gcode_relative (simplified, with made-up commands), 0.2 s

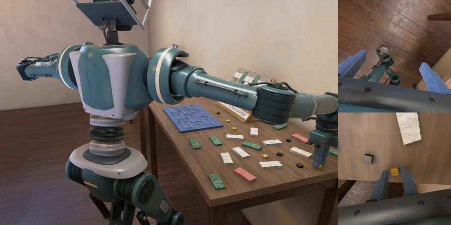R 233 -674 25, -1 0 -100, 88 -48 -1, 27. L 293 411 151, 0 0 -100, 86 -50 0, 110. Base. Camera -614 -585 485, 81 47 -36, 49 -87 -3

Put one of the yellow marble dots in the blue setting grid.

T1 G91 G1 X0.0 Y0.6 Z-3.7
